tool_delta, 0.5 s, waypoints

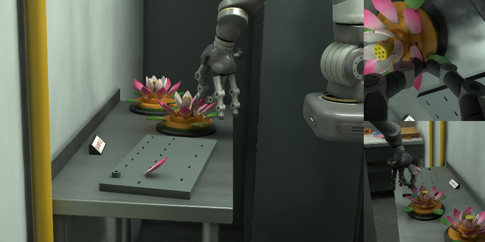R 88 395 1872, -23 93 29, 58 37 -72, 0, tips 0 -13 176, 30 108 169, 0 11 178, -30 108 169. Base. Camera 527, 1 25 97, 100 -2 0

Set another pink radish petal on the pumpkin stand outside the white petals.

R500504513498500498499t500504499i500500500m500494498r500500500 B500500500
